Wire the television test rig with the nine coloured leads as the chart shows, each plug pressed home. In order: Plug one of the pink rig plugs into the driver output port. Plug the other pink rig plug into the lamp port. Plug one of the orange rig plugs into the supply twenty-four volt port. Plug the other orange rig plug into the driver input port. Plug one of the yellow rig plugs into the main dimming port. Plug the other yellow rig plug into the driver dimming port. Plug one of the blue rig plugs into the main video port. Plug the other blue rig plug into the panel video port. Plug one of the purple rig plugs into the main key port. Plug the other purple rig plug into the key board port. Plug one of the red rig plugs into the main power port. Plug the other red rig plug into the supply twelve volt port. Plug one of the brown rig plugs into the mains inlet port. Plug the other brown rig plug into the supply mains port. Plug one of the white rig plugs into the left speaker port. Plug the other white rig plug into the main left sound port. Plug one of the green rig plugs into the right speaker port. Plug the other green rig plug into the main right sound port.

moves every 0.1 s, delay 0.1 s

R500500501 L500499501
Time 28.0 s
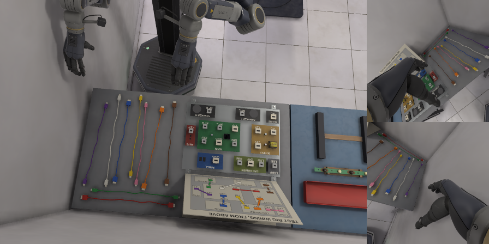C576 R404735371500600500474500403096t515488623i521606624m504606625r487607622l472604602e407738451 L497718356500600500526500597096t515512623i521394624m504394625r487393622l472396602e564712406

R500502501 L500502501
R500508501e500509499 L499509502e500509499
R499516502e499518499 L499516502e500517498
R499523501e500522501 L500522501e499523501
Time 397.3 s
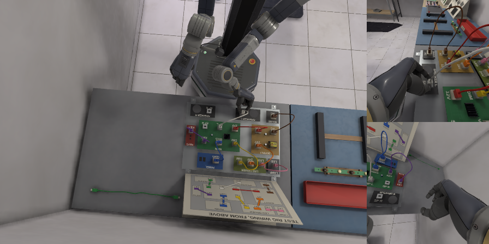C576 R502743356498600501451500413017t516524625i515570625m506543574r490541566l479539559e523752426 L574789337506580440403491478002t507467624i516444626m507455563r490457556l478458551e590746423

L500501499508500498500t504481493i503518492
L500502499508500498500t504477492i504522490
L501502500508500498500t506475490i505524488
L501503501508500499500t507472489i505525487
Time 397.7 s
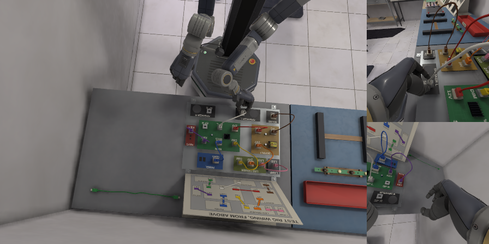C576 R502743356498600501451500413017t516524625i515570625m506543574r490541566l479539559e523752426 L573789336508586450403496478000t504466623i517447625m507455563r490457556l478458551e588743419

L501503501t509469488i505526486
L501503501503500500500t510468487i504526486
Li504522487
Lt521481494i503516491
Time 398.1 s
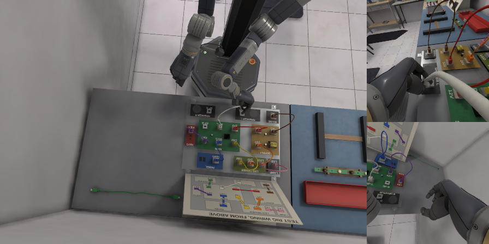C576 R502743356498600501451500413017t516524625i515570625m506543574r490541566l479539559e523752426 L573790336508589456403498478000t500446615i520464618m507455562r490457556l478458551e586741417

Lt511495499i500500501
Lt510493498i500501501
Lt506516509i496481511m500503512r500503510l501503509
Lt505519509
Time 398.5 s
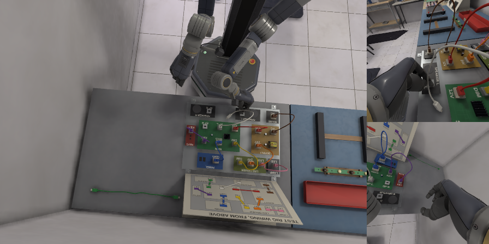C576 R502743356498600501451500413017t516524625i515570625m506543574r490541566l479539559e523752426 L573791336508589456402498478000t511443616i520469615m506454564r490457556l478458551e586741417

Lt505516507i497485507
Lt506509504i498490504
hold
Lt506505504
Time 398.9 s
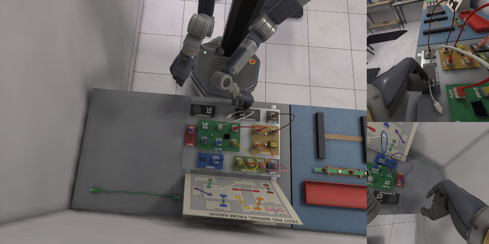C576 R502743356498600501451500413017t516524625i515570625m506543574r490541566l479539559e523752426 L573791336508589456402498478000t508451621i519463620m507457574r490460566l479461560e586741417

Lt507503503i498490505
hold
Lt507502503
Lt508499500i499495502m500500499l500500499
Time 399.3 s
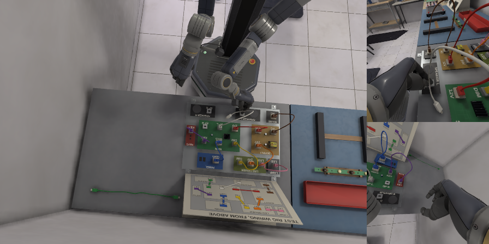C576 R502743356498600501451500413017t516524625i515570625m506543574r490541566l479539559e523752426 L573791336508589456402498478000t507451622i519460621m507456575r490460566l479461560e586741417

Lt509484494i502509495m500501497r500499498l500500498
Lt511471487i504521487m500501497r500500497l501500497
Lt511472487i505521487m500500497r500500497
Lm500500497r500500497l501499497
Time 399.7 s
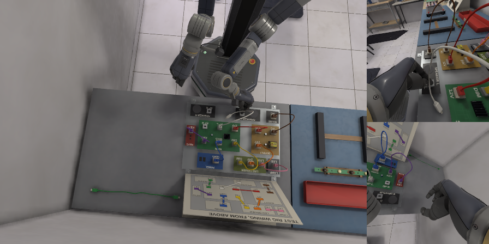C576 R502743356498600501451500413017t516524625i515570625m506543574r490541566l479539559e523752426 L573791336508589456402498478000t507448622i519463620m506454573r490460563l479461558e586741417

Lm500500497r500500497
Li504517488r500500497l500500498
Lm500500497r500500497l500500498
Ll500500498
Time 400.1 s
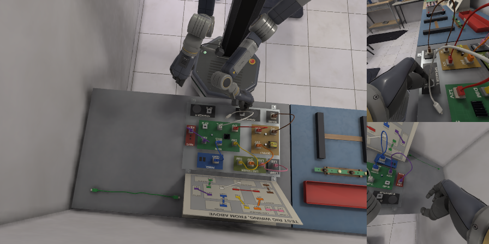C576 R502743356498600501451500413017t516524625i515570625m506543574r490541566l479539559e523752426 L573791336508589456402498478000t506447621i520465619m506452572r490460560l479460555e586741417

Li503515490m500500497r500499497l500499498
Ll500499498
Lm500500497
Lr499499499l500499499
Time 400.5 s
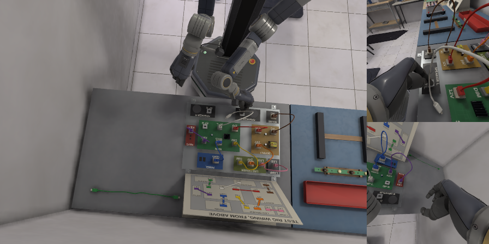C576 R502743356498600501451500413017t516524625i515570625m506543574r490541566l479539559e523752426 L573791336508589456402498478000t506446621i519464620m506451571r490459557l479459552e586741417

Li504517488m500501497l500499499
Lr500498499
Li504516489m500500498
L502497504t511485493i502507495m500502499r500500501l500500501
L502494507t509507501i498487504m500504502r500501504l500501503
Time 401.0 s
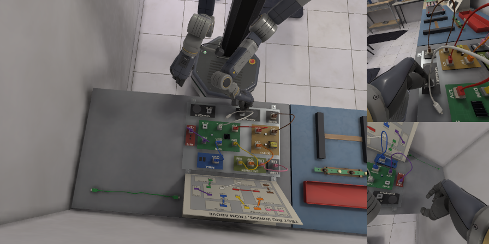C576 R502743356498600501451500413017t516524625i515570625m506543574r490541566l479539559e523752426 L573791336508589456402498478000t506446621i520466618m506450570r490457556l478458551e586741417

L502488514t506525503i496472506m500505504r500502508l501503506
L504481520t507523503i496469506m500504503r500501505l501502504
L505475524t506526504i496472506m500503502
L506471525t505515502r500500502l500500502
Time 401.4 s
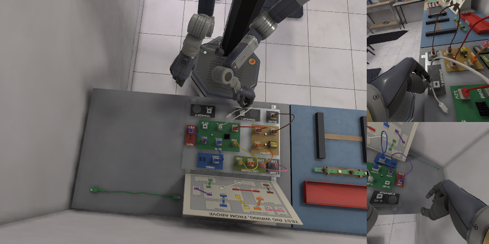C576 R502743356498600501451500413017t516524625i515570625m506543574r490541566l479539559e523752426 L574785342508589456402498478000t510461622i517445623m506455574r490459563l479461556e588744422

L505475521e500503516
L504483514i500498500r500500502e495499514
L502491507r500500502l500500502e495498508
L501497503
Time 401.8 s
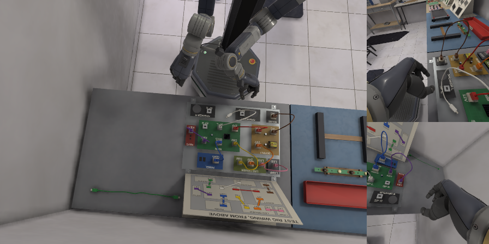C576 R502743356498600501451500413017t516524625i515570625m506543574r490541566l479539559e523752426 L576775351508589456402497478016t515475624i515432625m506456574r490459564l478461558e588747429

L501499501
hold
hold
R502500500500498502500 L503497500500503499500
R503501498500495504500 L506494498501506498500e501501504
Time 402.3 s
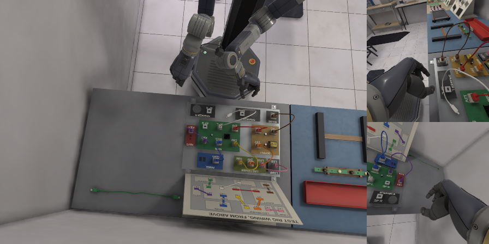C576 R502743356498600501451500413017t516524625i515570625m506543574r490541566l479539559e523752426 L576774351508589456402498478017t515476624i515431625m506456574r490459566l478461559e588746430

R504502495500491506500 L509490497502510498500e502502507
R504502493500487508500 L512486495503514498500e507505505
R505503493499485509500 L515485495504516497500e510507502
R505503493499485509500 L515484494504517497500
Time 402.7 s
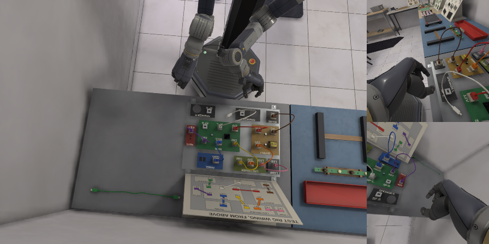C576 R503744353489599500464496407017t516524625i515570625m506543574r490541566l479539559e523752427 L579770350504591458400501493017t515476624i515431625m506456574r490459566l478461559e590748432

R505503493499485510500 L515484494504517496500
R505504493499486510500 L514484494504516496500
R505504493500486509500 L514484494504516497500
R505504493500485509500 L514485494504517497500
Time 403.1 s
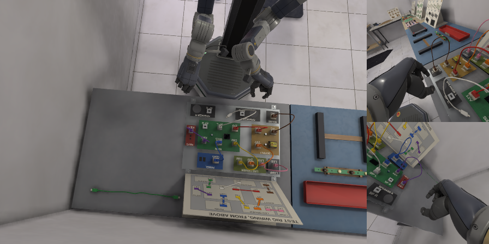C576 R504745350475597495487491401017t516524625i515570625m506543574r490541566l479539559e522754430 L585763347499593464402506519017t515476624i515431625m506456574r490459566l478461560e595751432

R504504493499485510500 L514484494504517497500
R504504493499485510500 L515484494504516496500
R504504493499485509500 L515484494504516496500
R504503493499485509500 L514484494504517497500
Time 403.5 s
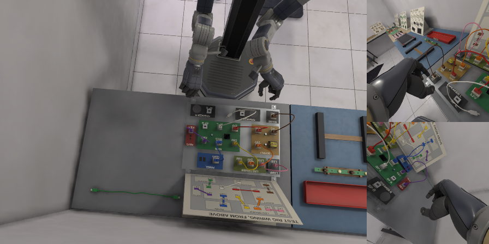C576 R506747346463592487511491401017t516524625i515570625m506543574r490541566l479539559e522755433 L591756344495596471410509544017t515476624i515431625m506456574r490459566l478461559e598752431

R504503494499485510500 L513484494504517497500
R504504494500485510500 L513485494503516497500
R504505493500485509500 L514484494503516497500
R504504493499486509500 L514484494504517497500
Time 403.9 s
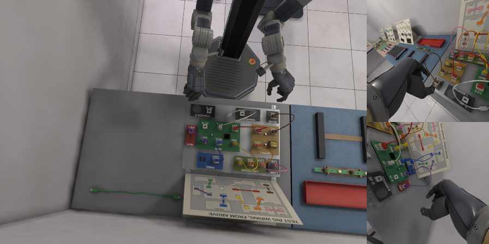C576 R507749342454586477535494407017t516524625i515570625m506543574r490541566l479539559e521756435 L597750342493597479425509566017t515476624i515431625m506456574r490459566l478461560e599752428

R504503494499486509500 L513484494504517496500
R503503495499486509500 L514484494504516496500
R502503496499489507500 L514484494504516497500
R502502498500493504500 L513485495504517497500
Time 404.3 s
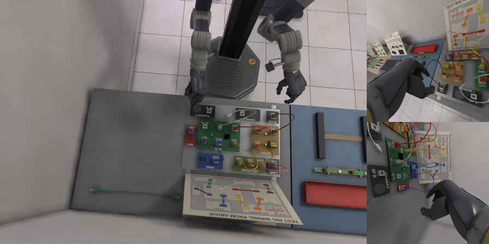C576 R508751338449578465555499417017t516524625i515570625m506543574r490541566l479539559e520756436 L603743339494599487445508583017t515476624i515431625m506456574r490459566l478461560e597750422

R501500499 L513484495504517497500e492488479
L513484494504516497500
L513485494504516496500
L512486495504515496500
